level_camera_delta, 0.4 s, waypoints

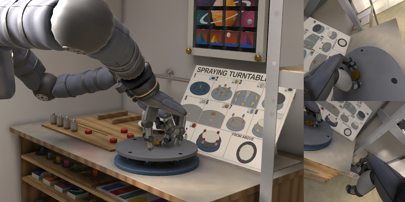R 34 309 1113, 0 100 0, 87 0 49, 36, tips 15 12 124, 15 81 125, 6 44 74, -10 40 66, -21 39 59. L 19 391 1444, -1 100 -1, -97 0 25, 34, tips 15 -22 125, 24 -71 126, 6 -71 125, -10 -41 66, -22 -40 59. Base. Camera 461, 0 18 98, 100 -1 0

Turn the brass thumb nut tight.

R500500500500500500501t499500500i500500500m500500500r500500500l500500500 L501500500501400500498t500497500i500503500m500502500r500500500l501501501 B500500500
